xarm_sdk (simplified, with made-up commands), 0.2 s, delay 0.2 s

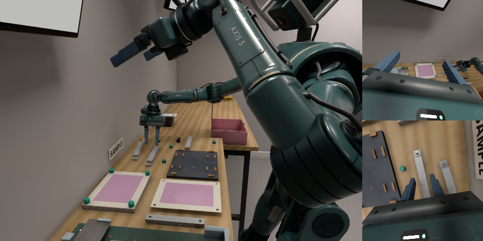R 558 -223 78, 0 36 -93, 100 1 1, 37. L 460 257 468, 85 -29 -44, -29 -95 6, 110. Base. Camera 295 773 482, 12 -95 -28, -99 -12 0
right.set_servo_cartesian([558.2, -222.9, 78.3, 179.6, -21.2, 90.6])
right.set_gripper_position(284)
left.set_servo_cartesian([460.4, 256.5, 468.5, 171.7, -63.3, -9.5])
left.set_gripper_position(850)
base.move(0.0, 0.0, 0.0)

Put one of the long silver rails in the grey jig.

right.set_servo_cartesian([555.8, -220.3, 48.9, 180.0, -21.1, 90.9])
